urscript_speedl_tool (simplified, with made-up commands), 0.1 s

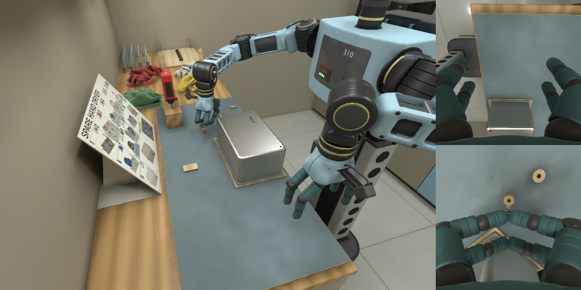R -57 522 802, -1 100 0, 41 0 91, 0, tips 19 -8 109, 19 8 109, -19 6 108, -19 -6 108. L 195 398 315, 0 100 1, -96 0 -28, 95, tips 18 56 132, 19 -56 131, -19 -56 131, -19 56 131. Base. Camera 1440, -2 62 79, 100 3 0

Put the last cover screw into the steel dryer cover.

right: speedl(in_tool([-0.110, -0.034, -0.195, 0.00, 0.00, 0.00]), a=5)
right: rq_move(255)
right: set_thumb([0.000, 0.000, 0.000])
right: set_index([0.000, 0.000, 0.000])
right: set_middle([0.000, 0.000, 0.000])
right: set_ring([0.000, 0.000, 0.000])
left: speedl(in_tool([0.000, 0.000, 0.000, 0.00, 0.00, 0.00]), a=5)
left: rq_move(37)
left: set_thumb([0.000, 0.000, 0.000])
left: set_index([0.000, 0.000, 0.000])
left: set_middle([0.000, 0.000, 0.000])
left: set_ring([0.000, 0.000, 0.000])
set_base([0.000, 0.000, 0.00])
